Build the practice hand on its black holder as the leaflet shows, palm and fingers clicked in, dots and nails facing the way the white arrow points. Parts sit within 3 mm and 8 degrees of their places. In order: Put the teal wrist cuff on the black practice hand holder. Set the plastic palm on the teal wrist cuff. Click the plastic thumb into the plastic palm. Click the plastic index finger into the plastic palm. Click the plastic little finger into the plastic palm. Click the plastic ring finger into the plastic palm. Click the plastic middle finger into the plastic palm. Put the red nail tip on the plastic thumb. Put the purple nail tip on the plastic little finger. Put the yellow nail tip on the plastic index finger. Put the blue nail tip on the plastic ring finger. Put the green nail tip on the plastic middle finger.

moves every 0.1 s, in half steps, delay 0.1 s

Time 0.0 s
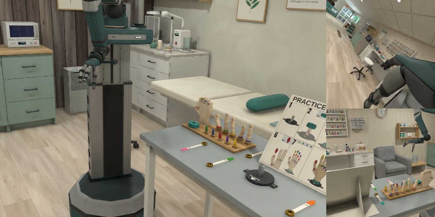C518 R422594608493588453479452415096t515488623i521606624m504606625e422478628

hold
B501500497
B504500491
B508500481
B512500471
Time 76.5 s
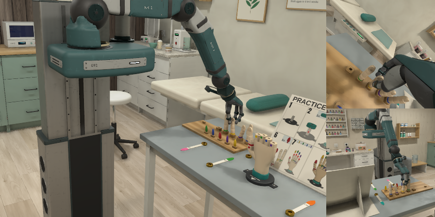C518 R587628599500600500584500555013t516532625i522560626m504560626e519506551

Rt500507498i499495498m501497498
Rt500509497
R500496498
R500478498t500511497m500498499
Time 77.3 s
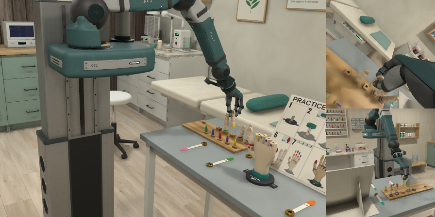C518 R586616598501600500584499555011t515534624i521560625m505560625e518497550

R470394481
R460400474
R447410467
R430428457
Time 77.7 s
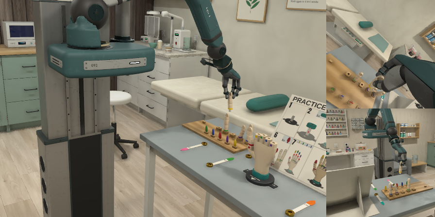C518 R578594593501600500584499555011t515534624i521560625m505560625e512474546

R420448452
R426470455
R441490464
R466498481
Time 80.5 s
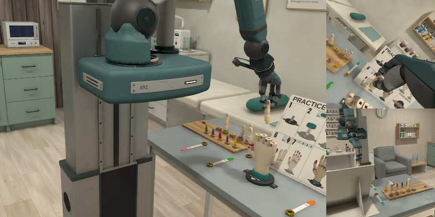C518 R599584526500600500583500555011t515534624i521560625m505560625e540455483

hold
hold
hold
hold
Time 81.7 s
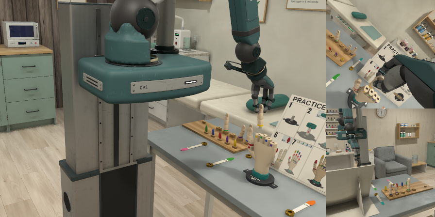C518 R590587518500600499583500555011t515534624i521560625m505560625e539453481

R498520498
R500518500
R500518500
hold
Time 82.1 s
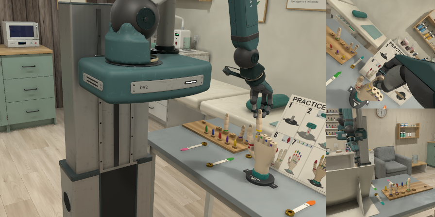C518 R590591518500600499583501555011t515534624i521560625m505560625e541456482

hold
R498500500
hold
hold
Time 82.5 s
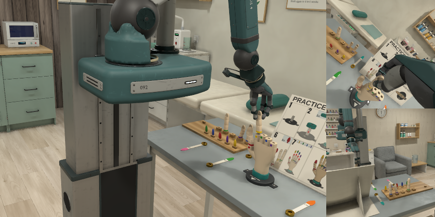C518 R590592518500600499583500555011t515534624i521560625m505560625e542457483

hold
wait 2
Rt500508498i500495499m500498500
Rt501517494i500490496m500495498
Rt502524491i499485494m500492497
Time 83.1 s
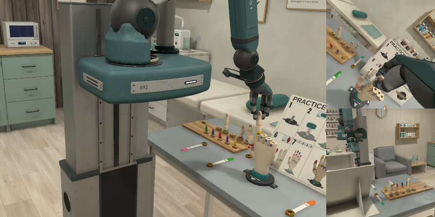C518 R590592518500600499583500555012t515534624i521561625m504561625e542457483

Rm500492496
R500502500
R502506500
R502510498
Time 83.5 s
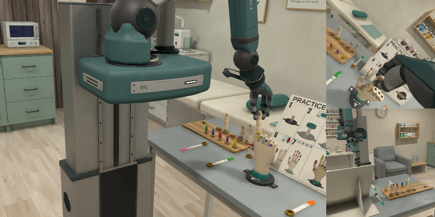C518 R590593518500600499583500555010t515535624i520560625m504560625e542457483

R500514498
R500516498
R500520498
R500522496500500500500
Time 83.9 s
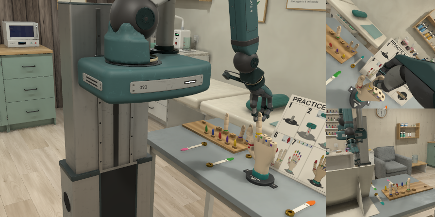C518 R590594518501600499583500555010t515535624i520560625m504560624e543459483

hold
hold
R500510498
R498502498
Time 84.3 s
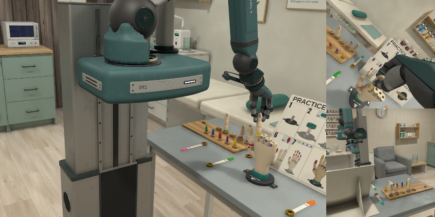C518 R590595518501600499583499555010t516535624i520560625m504560624e543459484

R500496498
R500490500
R500490500
hold
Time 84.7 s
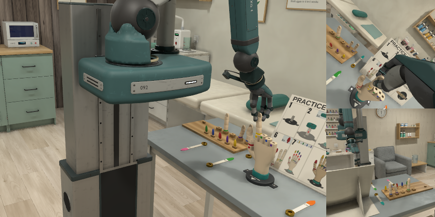C518 R590594518500600499583500555010t515535624i520560625m504560625e543458483

hold
Rt501512496i500492497m500496498
Rt501500500i500499500m500499500
Rt500498500i500502500m500502500
Rt500497500i500504500m500504500
Rt499490499i500511500m500511500
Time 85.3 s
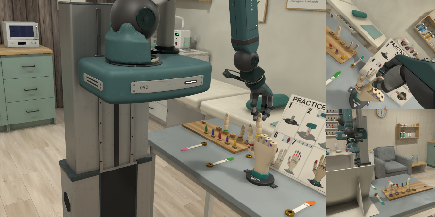C518 R590593518501600499583500555015t516532625i521562625m504561625e542458483

R498500498t499487499i500511500
Rt500491500i500506500
Rt500497500
hold
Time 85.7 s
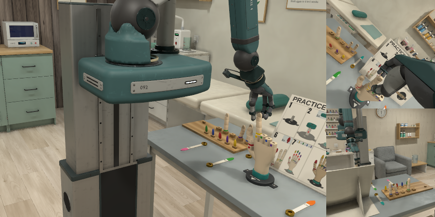C518 R590593518501600499583500555036t515521624i521572625m504572625e542457483

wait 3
R500488500
R500464500
R502450502502500496500
R505450507507500489500
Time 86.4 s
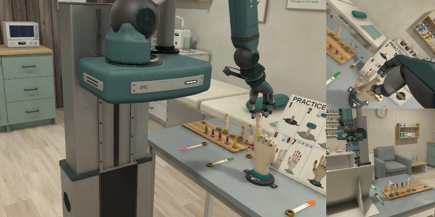C518 R590589518501600499583500555035t515521624i521572625m504572625e540455482

R511462511512500483500
R515480513516500477500
R517492514516500475500
R517494516518500476500
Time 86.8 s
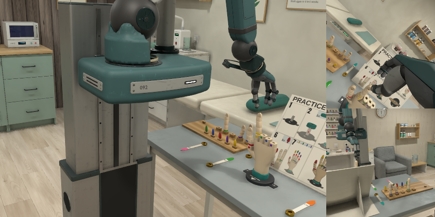C518 R593581520513599507583485555035t515521624i521572625m504572625e537451480

R517494516518500476500
R515494513518500476500
R515494513516500477500
R511496511514500481500
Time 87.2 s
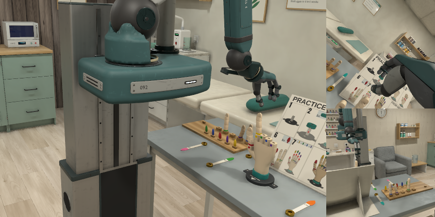C518 R597579524531593520578464551035t515521624i521572625m504572625e541456483

R507498507509500487500
hold
hold
hold
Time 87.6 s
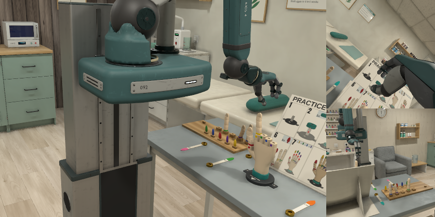C518 R599579526539588526574453548035t515521624i521572625m504572625e543460484

B497500500
B487500500
B473500500
B459500500
